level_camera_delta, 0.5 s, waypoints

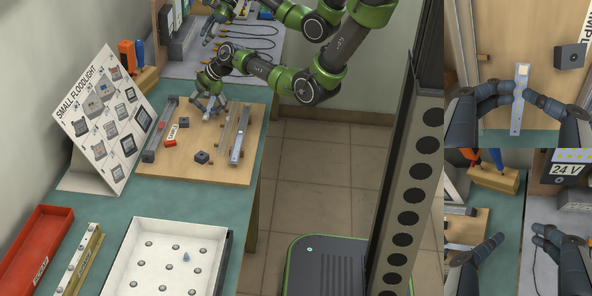R -61 882 1833, -53 85 0, -1 0 100, 44, tips 0 -31 145, 12 30 146, -12 30 146. L -49 1027 1568, -4 100 -1, -98 -4 18, 10, tips 0 15 129, 12 -12 131, -12 -12 131. Base. Camera 1062, 0 60 80, 100 0 0

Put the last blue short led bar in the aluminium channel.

R500500500500500500501t500500500i500500500m500500500 L576467450493499501490t500497499i500503499m500503498 B500500500
